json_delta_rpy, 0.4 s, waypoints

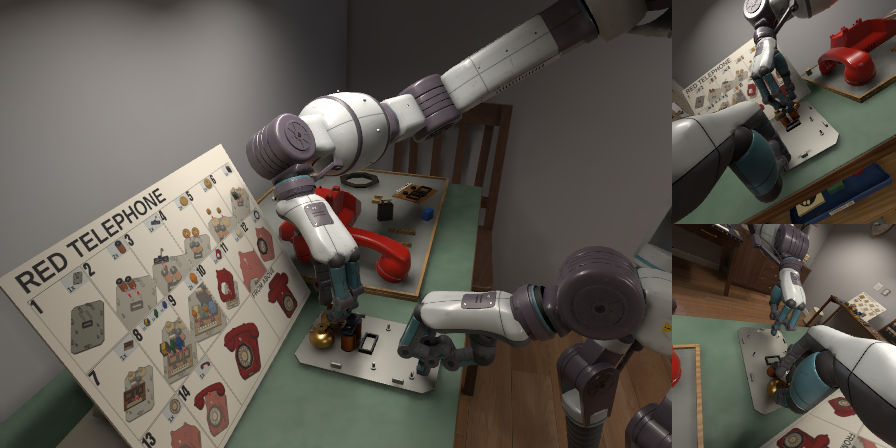R 712 -70 56, -1 4 -100, -17 98 5, 20, tips 21 38 153, 34 77 155, 9 78 155. L 624 79 24, 20 -18 -96, -75 60 -27, 0, tips 30 -54 100, 25 -62 154, 8 -54 93. Base. Camera 924 523 503, -31 -84 -44, -94 34 1

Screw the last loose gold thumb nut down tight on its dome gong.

{"right": {"position": {"x": 0.2, "y": 0.2, "z": -5.5}, "rotation": {"roll": -0.1, "pitch": 0.1, "yaw": -0.7}, "grip": 0.08, "thumb": {"thumb_x": 0.0, "thumb_y": 5.0, "thumb_z": 0.0}, "index": {"index_x": -0.1, "index_y": -4.8, "index_z": -0.2}, "middle": {"middle_x": 0.0, "middle_y": -5.1, "middle_z": 0.0}}, "left": {"position": {"x": 0.5, "y": 0.5, "z": -7.2}, "rotation": {"roll": 0.5, "pitch": 0.4, "yaw": 0.1}, "thumb": {"thumb_x": 0.0, "thumb_y": -0.9, "thumb_z": 0.2}, "index": {"index_x": -2.0, "index_y": -6.8, "index_z": 0.9}, "middle": {"middle_x": 0.0, "middle_y": 0.0, "middle_z": -0.1}}, "base": {"forward": 0.0, "left": 0.2, "turn_left": 0.0}}
